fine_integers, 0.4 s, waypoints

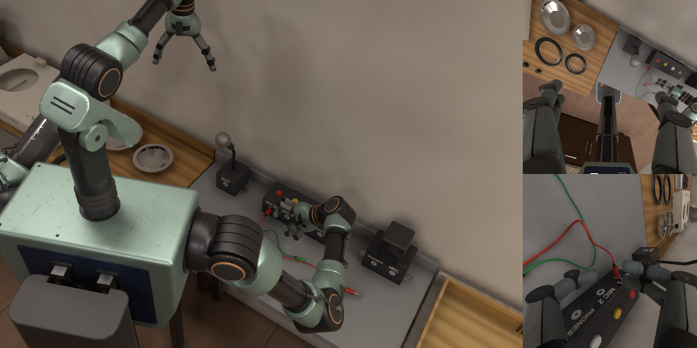R 497 -301 102, 26 68 -68, 46 53 71, 30, tips 0 -24 130, 12 23 131, -12 22 131. L 623 10 535, 0 0 -100, 0 -100 0, 126, tips 0 75 145, 12 -74 147, -12 -74 147. Base. Camera -461 -329 1327, 68 7 -73, 17 -98 7
49732,-30114,10209,8412,27046,12292,2963,0,-2397,12957,1151,2304,13059,-1151,2248,13067,62274,1016,53454,-31379,9,65,12610,0,7515,14544,1151,-7409,14653,-1152,-7409,14653,0,0,0

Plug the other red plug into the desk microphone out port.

45820,-37277,9266,14686,27116,9094,2963,0,-2405,12991,1152,2313,13050,-1152,2250,13054,62297,964,53452,-31387,12,36,12610,0,7516,14543,1152,-7410,14652,-1151,-7410,14652,4,1,-2
